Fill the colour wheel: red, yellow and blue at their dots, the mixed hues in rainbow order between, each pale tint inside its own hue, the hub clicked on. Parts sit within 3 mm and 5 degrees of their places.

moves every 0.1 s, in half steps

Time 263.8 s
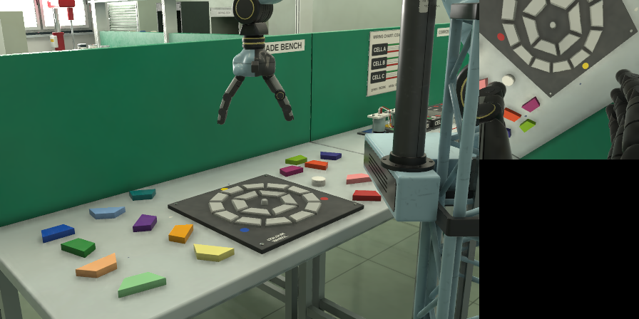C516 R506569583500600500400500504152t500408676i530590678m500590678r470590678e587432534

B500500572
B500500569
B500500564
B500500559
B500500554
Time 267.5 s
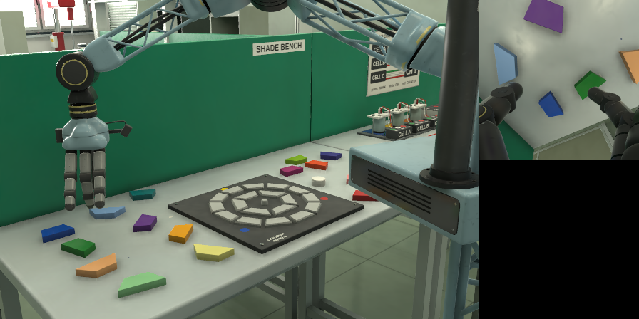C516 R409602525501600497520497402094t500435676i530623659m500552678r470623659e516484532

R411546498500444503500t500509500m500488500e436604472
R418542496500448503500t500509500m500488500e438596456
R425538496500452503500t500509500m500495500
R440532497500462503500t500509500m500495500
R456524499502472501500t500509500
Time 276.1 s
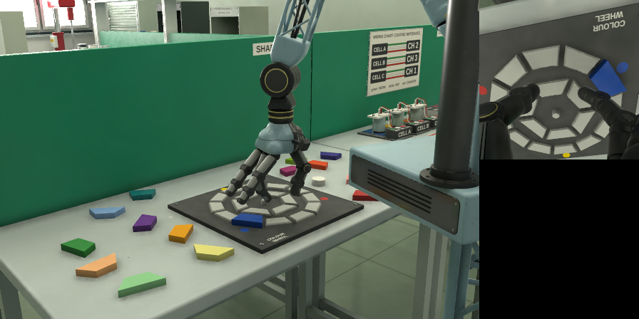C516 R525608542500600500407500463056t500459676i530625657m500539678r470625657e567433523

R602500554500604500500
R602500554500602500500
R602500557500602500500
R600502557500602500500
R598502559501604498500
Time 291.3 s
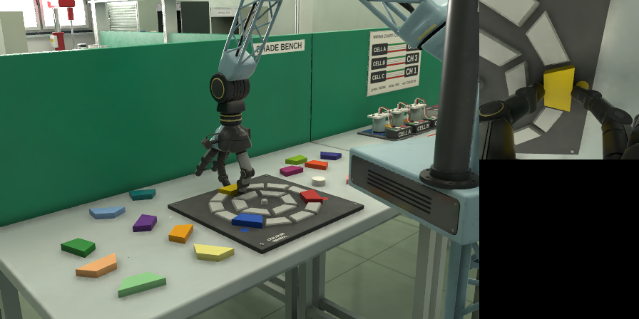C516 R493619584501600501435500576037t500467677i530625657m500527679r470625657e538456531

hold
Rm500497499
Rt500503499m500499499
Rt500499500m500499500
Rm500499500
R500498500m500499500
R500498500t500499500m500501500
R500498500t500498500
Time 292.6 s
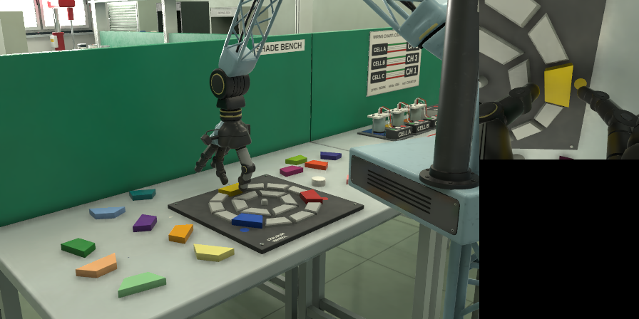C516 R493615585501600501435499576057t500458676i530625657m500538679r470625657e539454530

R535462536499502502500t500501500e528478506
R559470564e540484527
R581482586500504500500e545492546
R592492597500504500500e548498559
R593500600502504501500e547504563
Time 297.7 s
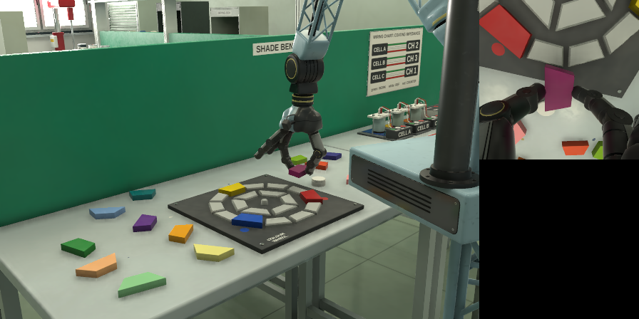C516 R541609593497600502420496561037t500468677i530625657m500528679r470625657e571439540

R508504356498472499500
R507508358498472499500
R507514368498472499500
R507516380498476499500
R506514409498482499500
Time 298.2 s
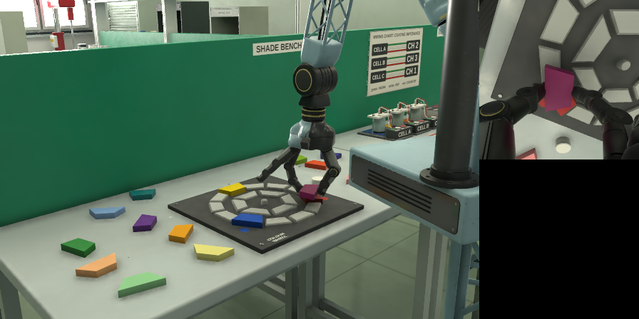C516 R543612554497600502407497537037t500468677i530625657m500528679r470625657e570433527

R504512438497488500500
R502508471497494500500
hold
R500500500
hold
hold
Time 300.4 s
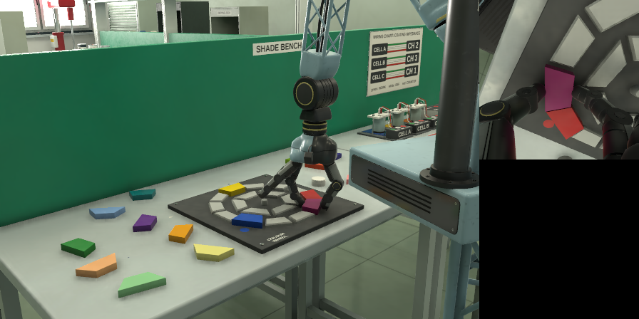C516 R544618549499600500406499534038t500468677i530625657m500529680r470625657e564437529

Rt500499500m500500499
R500498500m500499500
Rt500498500m500500499
R500498500m500501500
R502496501t500497500m500503500
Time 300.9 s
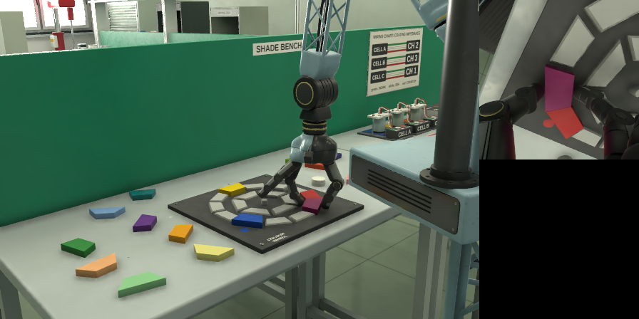C516 R544618549499600500406499534042t500466677i530625657m500531679r470625657e565436529

R502494501t500494499m500506499
R500482500t500492499m500508499
R500470503t500494499
R506462522500508500500t500497499e525478474
R516462549500518500500m500501500e528482483
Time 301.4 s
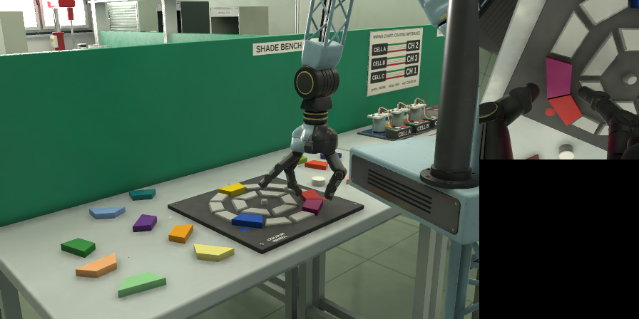C516 R545611553499600500408499538057t500459676i530625657m500539678r470625657e569433525

R523474585500532500500e526494512
R530486613500542500500e520508537
R535496629500548500500e513518550
R537498633500550500500e508524553
R537500633500550500500e504526555
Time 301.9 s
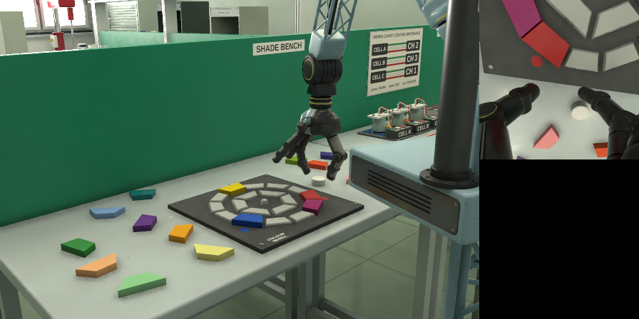C516 R553608584499600500431499572057t500459676i530625657m500539678r470625657e574435534

R537500633501552498500e498530556
R539500634503552500500e495534554
R537500633503550500500
R539500634503550500500
R536500635503550500500
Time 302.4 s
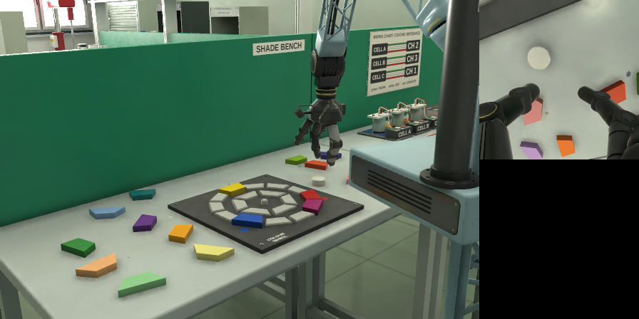C516 R564608620500600501472499596057t500459676i530625657m500539678r470625657e573445549

R537502633503550500500
R537502633503550500500
R537506633503550500500
R537512633504550501500
R535518626504548501500
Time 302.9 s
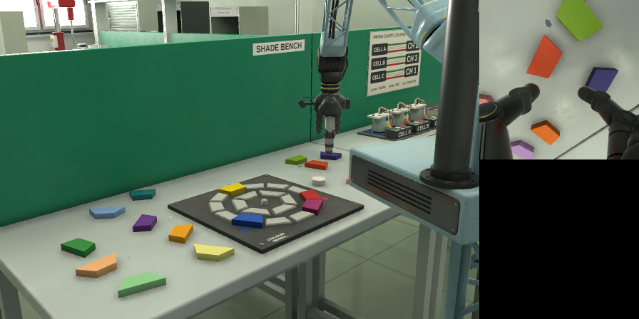C516 R573610656501600502519498598057t500459676i530625657m500539678r470625657e570461567

R532520614503542500500
R523522585503532500500
R515520556503520500500
R508510526502510501500
hold
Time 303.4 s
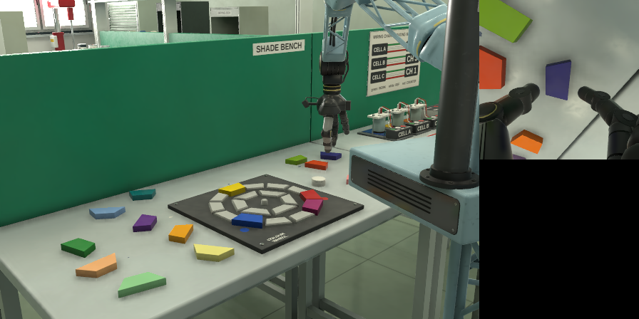C516 R578614673501600501540498592057t500459676i530625657m500539678r470625657e570476579

R501500498503500500500
hold
hold
R498518499
R497536498
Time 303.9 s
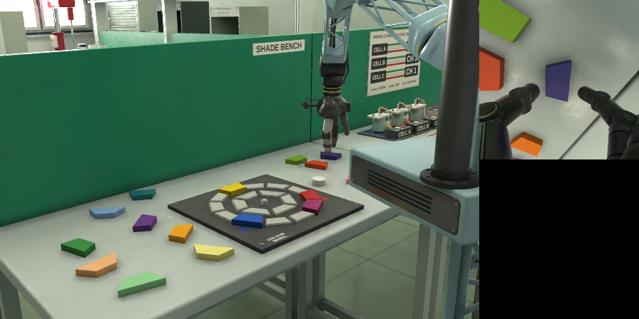C516 R578617672501600502540497592057t500459676i530625657m500539678r470625657e570476579

R498542499e493524512
R500530500e493518510
R500514500e496508505
R500506500e499504502
hold
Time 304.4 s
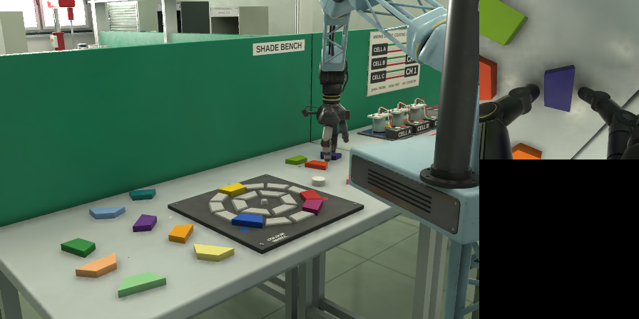C516 R578622672501600502540497592057t500459676i530625657m500539678r470625657e569480581

Rt500501500
Rm500491500
Rt500512500
Rt500514500m500491500
Rm500492500
hold
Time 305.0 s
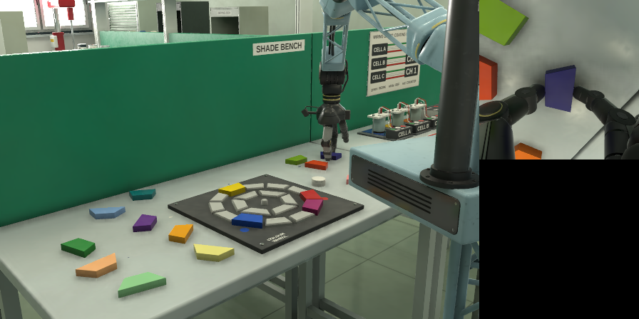C516 R578622672501600502540498592040t500467676i530625657m500530678r470625657e569480581

Rm500490499
Rm500489498
Rm500487497
hold
Rm500487496
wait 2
R501486498
R499468494500498500500
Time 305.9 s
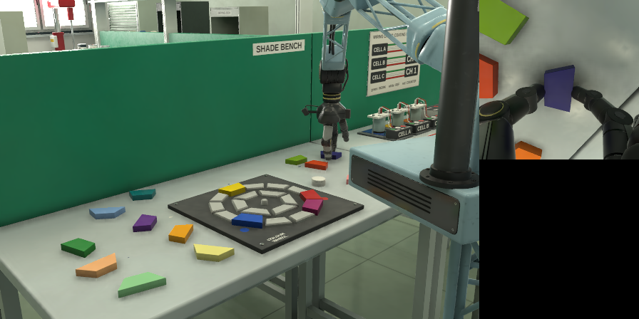C516 R578621672501600502540498592037t500467677i530625657m500528679r470625657e569480580

R491454478502484501500
R480450453502466501500m500494499
R467454420500442500500m500492498
R456460392498422499500m500489497
R451476378498410499500m500487496
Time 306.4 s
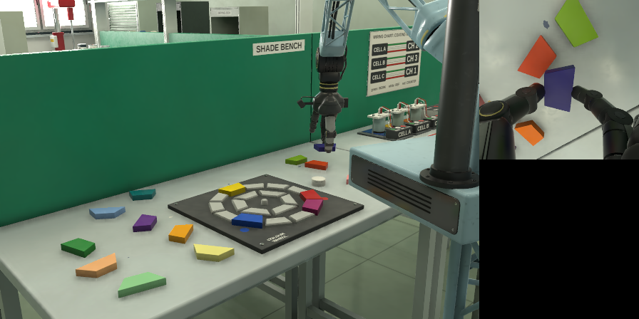C516 R570609653500600503491497600038t500467677i530625657m500528679r470625657e572462569

R449490374498406499500
R449500374498406499500
R448500373498406499500
R449500372498406499500e515456454
R448500373498406499500e511462456
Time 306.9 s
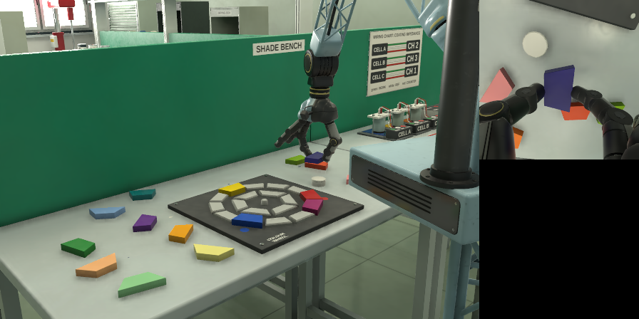C516 R556609619498600503417497556037t500467677i530625657m500527679r470625657e578446554

R448500373497408500500e512466461
R448500373497408500500e510470463
R449500374498406499500e506474465
R449500374498406499500
R449500374498408499500
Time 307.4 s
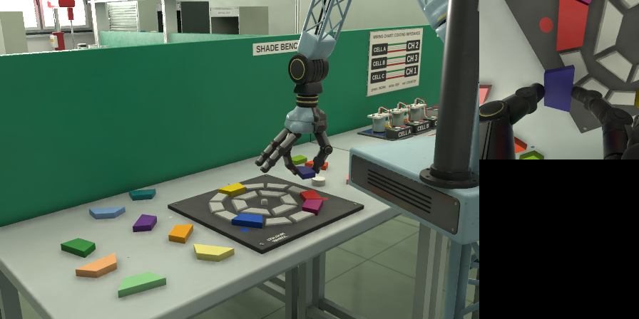C516 R543609585498600500404498471037t500467677i530625657m500527679r470625657e579438543

R449500374498408499500
R449502372498406499500
R448502373498406499500
R448504373498408499500
R449508374497408500500
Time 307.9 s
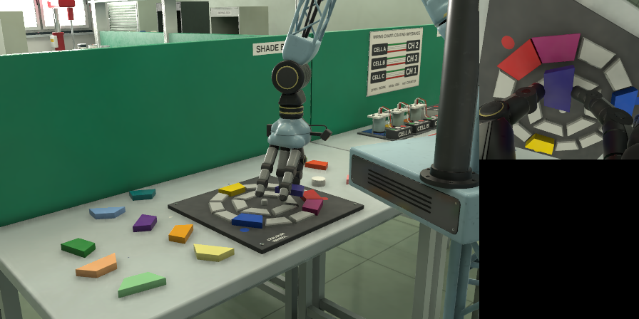C516 R529609551500600499461499408037t500467677i530625657m500527679r470625657e574434534

R452514381497412500500
R458516393499422502500
R467516418499440502500
R478514446500462500500
R489508474498482499500
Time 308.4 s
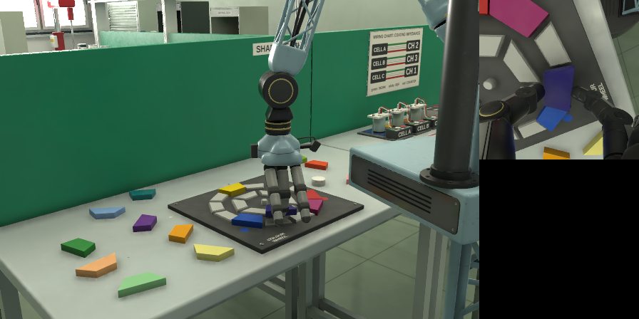C516 R520613529501600499517499402037t500467677i530625657m500527679r470625657e564436528

Re497502498
R502500501499500502500
hold
hold
R495506496502500501500
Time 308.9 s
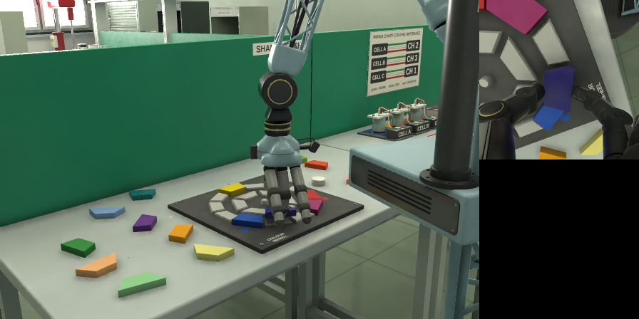C516 R520613528500600499518499402037t500467677i530625657m500527679r470625657e563436527

R493512492504500501500
R496518492
R500520497
R502516501
R499510502
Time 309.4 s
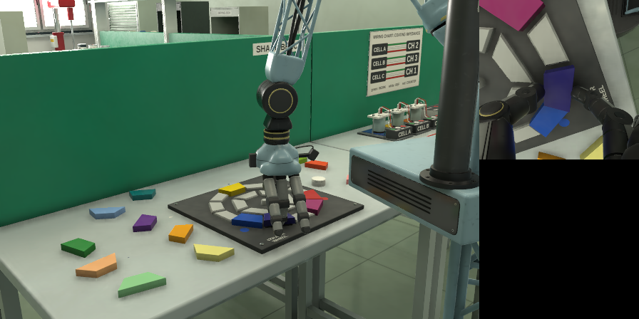C516 R519618527500600501518501402037t500467677i530625657m500527679r470625657e557439525

hold
R500502500
hold
hold
Rt500503500m500498500
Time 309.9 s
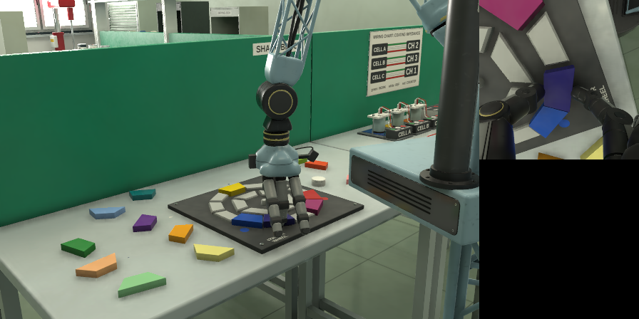C516 R519618527500600501518501402037t500467677i530625657m500527679r470625657e556439525

Rt500501500m500499500
Rt500499500m500501500
hold
R501498498t500498500m500500499
Rt500497500m500501499
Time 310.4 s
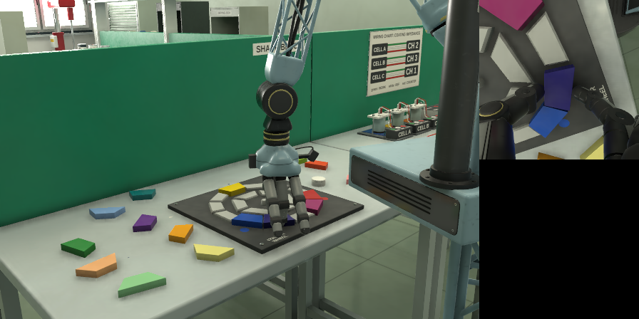C516 R519618527500600501518501402041t500466677i530625657m500530679r470625657e557439525

R502496501t500494500m500505500
R502494501t500491499m500509499
R502482501t500489499m500508500
R496470499500502500500t500490499
R475462496500506500500t500497499m500502500
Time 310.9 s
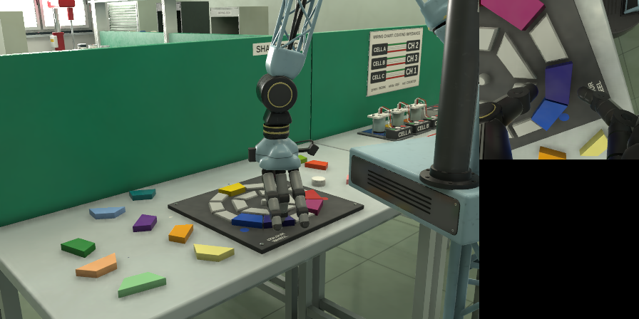C516 R518613527500600501517501401060t500455676i530625657m500538678r470625657e560437524

R450462490500510500500t500502500
R414474485498516499500t500504500
R384486481498522499500
R368496476498524499500
R362500474499526502500
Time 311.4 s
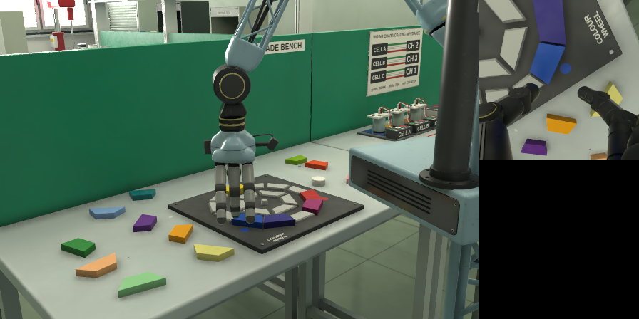C516 R491608522501600500499500400057t500458676i530625657m500538678r470625657e554440523

R362500474499526502500t500501500
R362500474499526502500e427544480
R362500474499526502500
R362500474499526502500
R362500477500526503500
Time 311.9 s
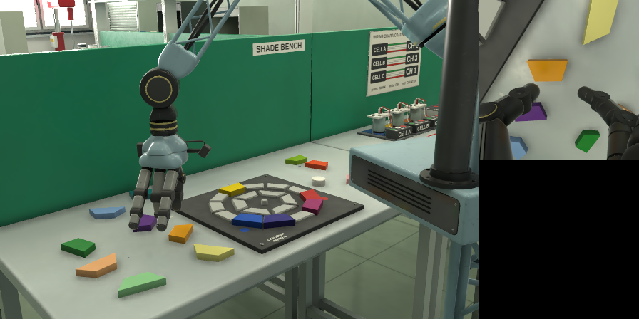C516 R453608515501600498474499403056t500459676i530625657m500538678r470625657e534453519

R362502474500524503500
R363506472500524503500
R364512475499526504500
R370518477499524504500
R383520479499522502500
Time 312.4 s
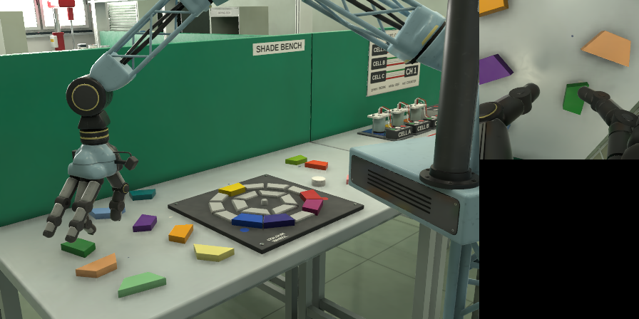C516 R418611508500600498453498412056t500459676i530625657m500538678r470625657e515473512

R412520484500516503500
R442518491500510503500
R472510497499506504500
hold
R500500503500500503500
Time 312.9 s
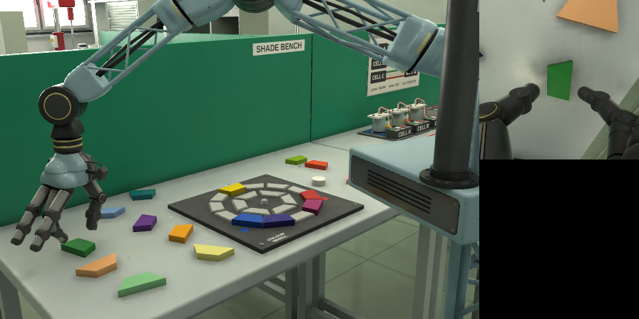C516 R406615506499600497446497416056t500459676i530625657m500538678r470625657e507486509

hold
R502502501
R502518501
R503534500
R501540498
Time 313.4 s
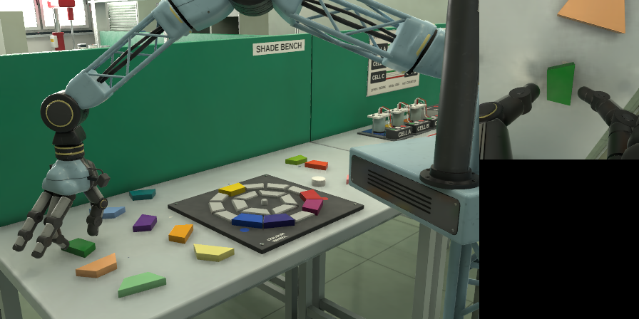C516 R407619506499600498446497416056t500459676i530625657m500538678r470625657e506487509

R500532500
R502516501
hold
hold
Rm500491500
Rt500512500m500492500
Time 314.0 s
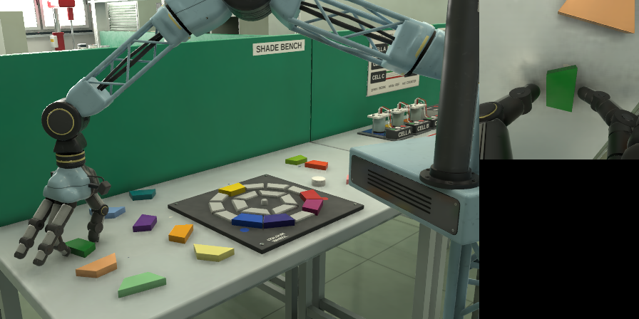C516 R407622506499600498447497416055t500459676i530625657m500537678r470625657e505490509

Rt500514500m500492500
Rm500492500
hold
Rm500491499
Rm500489498
Rm500488497
Rm500487496
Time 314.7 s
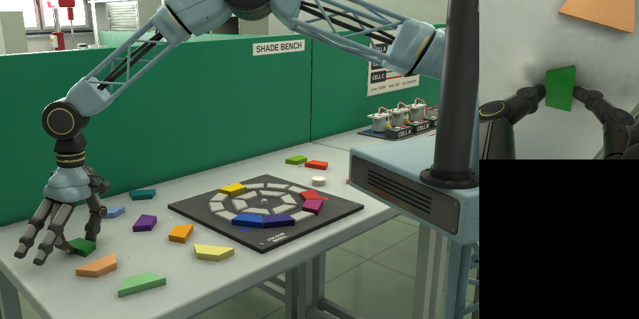C516 R407622506499600498447498416038t500469676i530625657m500529679r470625657e505490509

hold
hold
R501486498m500487496
R504468501500502500500
R519452512500506500500m500495499
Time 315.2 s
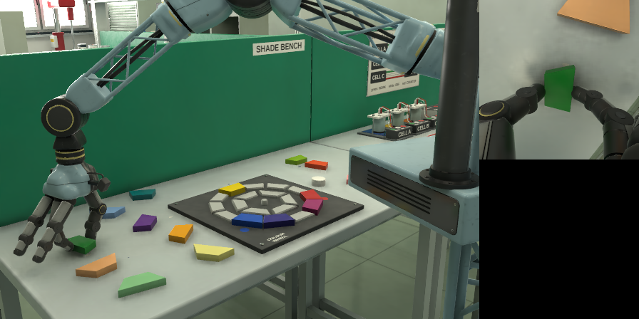C516 R407619506499600498446498416037t500468677i530625657m500528678r470625657e506487508

R539450524500512500500m500492499e532440504
R566452545500520500500m500491499
R590458557500528500500m500490498
R603474565500532500500m500488497
R608490566498534499500m500487497
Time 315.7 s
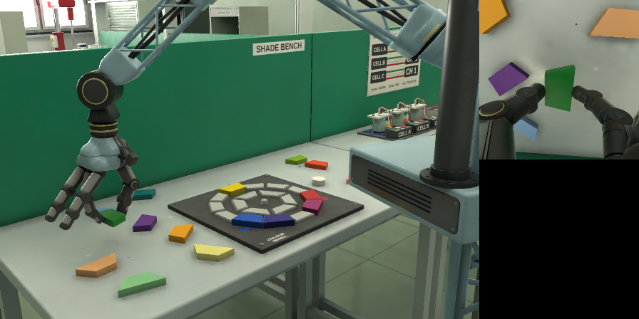C516 R426608518497600499430497429038t500468677i530625657m500528679r470625657e519468512

R607500568500534497500
R607500571500532497500
R608500569500532497500
R608500569498534499500
R607504568498534499500e546464515
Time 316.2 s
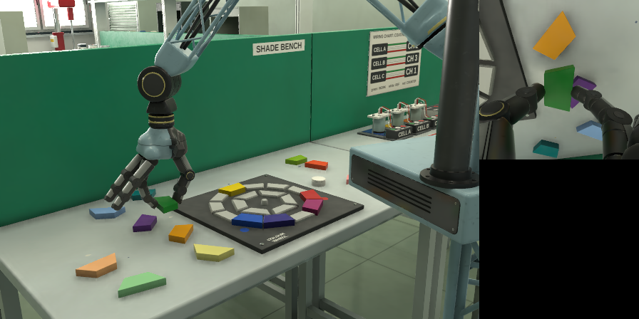C516 R454609536497600499411497454037t500467677i530625657m500528679r470625657e533454519

R607508568501532498500e540470513
R600512563501530498500
R591514559500528497500
R569516545500522497500
R544514528501514498500
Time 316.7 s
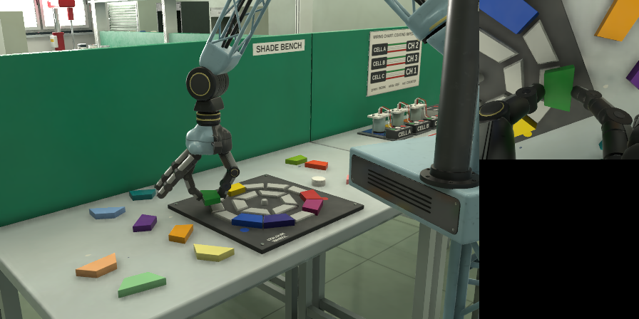C516 R479612552497600499402497479037t500467677i530625657m500527679r470625657e543448525

R520508513500506500500
hold
R502500501501500498500
R500500500501500498500
R498498499
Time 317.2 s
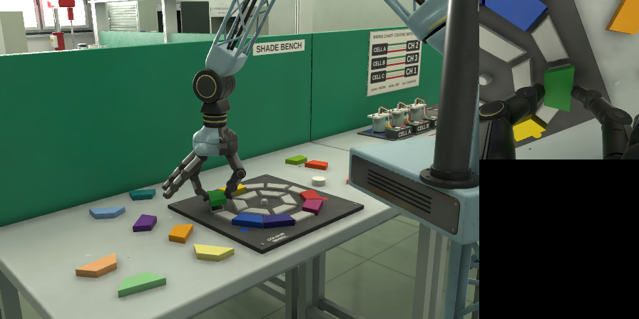C516 R482613554498600500402498482037t500467677i530625657m500528679r470625657e543448525

R500500500
R498506499501500498500
R497514498
R498520499
R500520500
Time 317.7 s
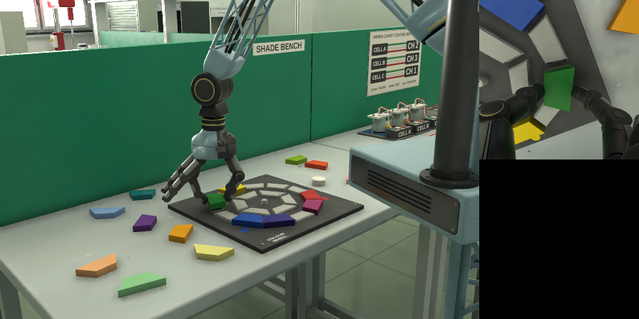C516 R481616554499600500402499482037t500467677i530625657m500528679r470625657e541450525

R500518500
R500516500
hold
hold
hold
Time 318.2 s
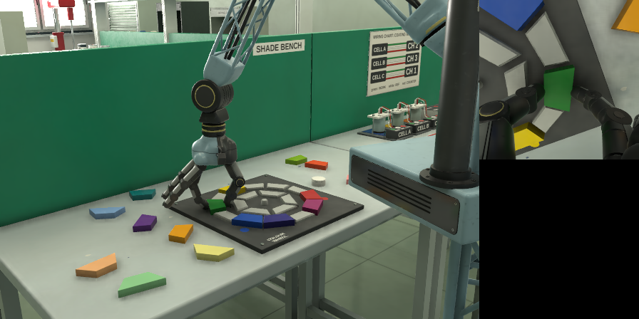C516 R481619554499600500402499482037t500467677i530625657m500527679r470625657e539452526

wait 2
Rt500503499m500498499
Rt500501500m500499500
Rt500499500m500501500
Rt500499500
Rt500499500m500501500
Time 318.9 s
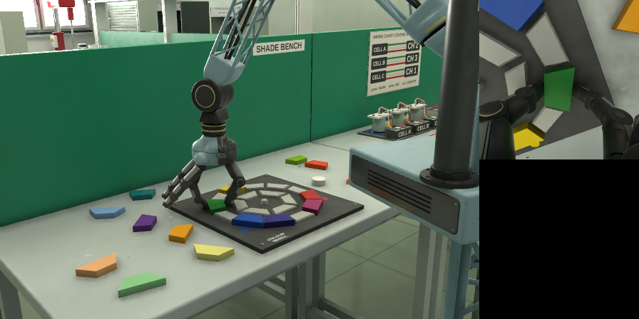C516 R481619554499600500402499482040t500466677i530625657m500529680r470625657e539452526

R500498500t500498500
Rt500495499m500505499
R500494500t500492499m500508499
R500482500t500492499m500509499
R500470497t500496499
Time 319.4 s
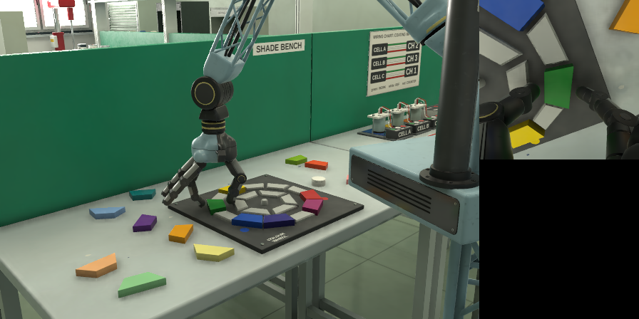C516 R481616554499600500402499482056t500458676i530625657m500537679r470625657e540451526

R490462480500506500500t500500499m500503499
R475462456500514500500
R455476424500524500500
R439492399500532500500t500501500
R436510389499534502500
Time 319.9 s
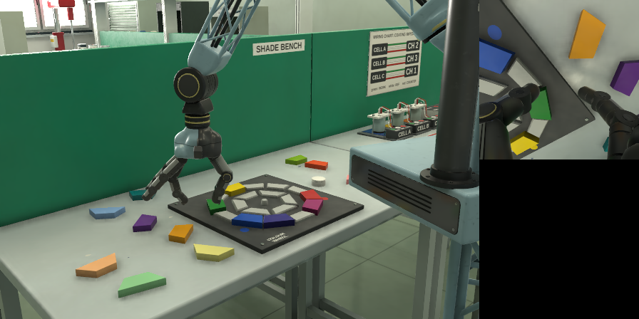C516 R471610536498600501400498502057t500459675i530625657m500539678r470625657e538447513

R440518397499532502500
R455520424499524502500
R470518447499514502500
R485512474499506502500
hold
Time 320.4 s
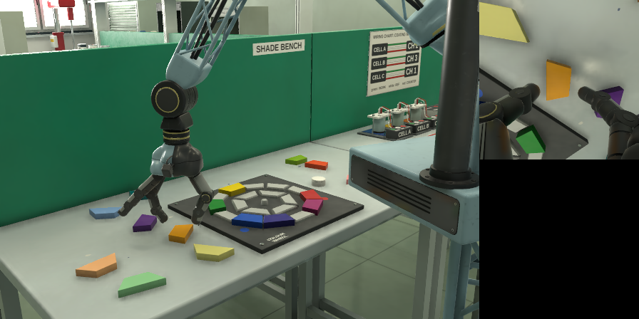C516 R462615520498600500402498518057t500459676i530625657m500539678r470625657e530452501

hold
R502500501500500500500
hold
hold
R502518501e489510494
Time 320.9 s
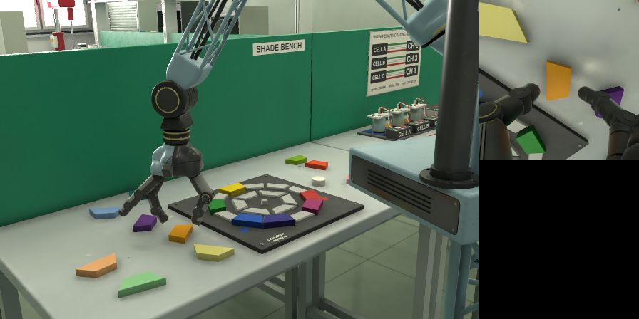C516 R462615521497600500402497518057t500459676i530625657m500539678r470625657e530452501

R502534501
R501540498
R502530501
R503516502
hold
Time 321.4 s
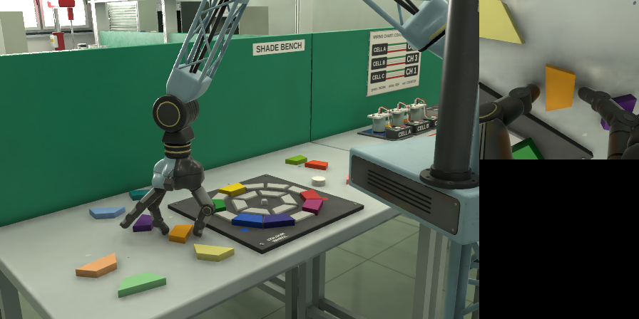C516 R462622521498600500402498518056t500459675i530625657m500539678r470625657e525456501

R500502500
hold
Rm500492500
Rt500512501m500492501
Rt500513501m500492501
Rt500513500m500492500
Rm500493500
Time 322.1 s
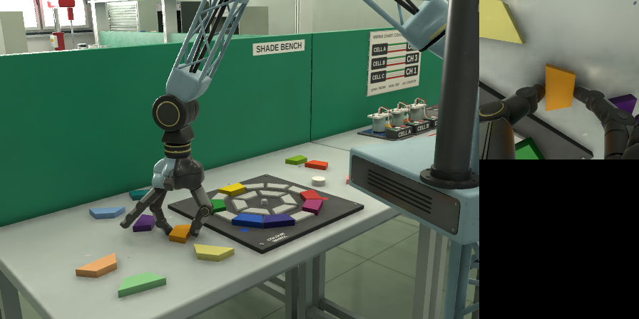C516 R462622521498600500402498518039t500468676i530625657m500530679r470625657e525456501

Rm500491499
Rm500489498
Rm500488497
Rm500487496
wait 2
R500486500m500487496
R503468502500498503500
